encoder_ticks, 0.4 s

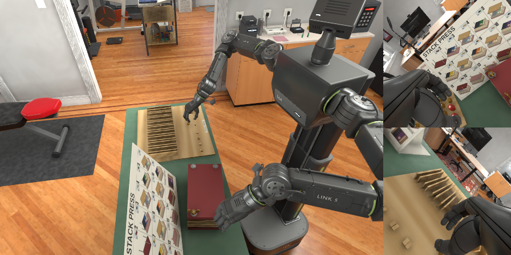R joints 54 84 -88 122 30 -41 66, 421 -340 96, 0 0 -100, 100 3 0, 23, tips 12 21 104, 20 57 105, 5 57 105, -9 34 55, -18 33 50. L joints 98 70 -100 109 71 -55 36, 541 303 267, 0 0 -100, -99 17 0, 34, tips 12 -16 104, 17 -62 106, 4 -62 105, -11 -63 102, -23 -65 92. Torso joints 846. Base. Camera 744 572 922, -24 -70 -68, -94 35 -2
2661,3007,1045,3440,2385,1584,2796,23,12,21,104,20,57,105,5,57,105,-9,34,55,-18,33,50,3163,2849,910,3287,2859,1422,2454,34,12,-16,104,17,-62,106,4,-62,105,-11,-63,102,-23,-65,92,846,0,0,2048

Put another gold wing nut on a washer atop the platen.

2601,3027,1029,3352,2297,1649,2915,24,12,21,104,20,57,105,5,58,106,-9,34,55,-18,33,50,3163,2849,910,3287,2859,1422,2454,34,12,-16,104,17,-63,106,4,-62,106,-11,-63,102,-23,-66,91,846,0,0,2048
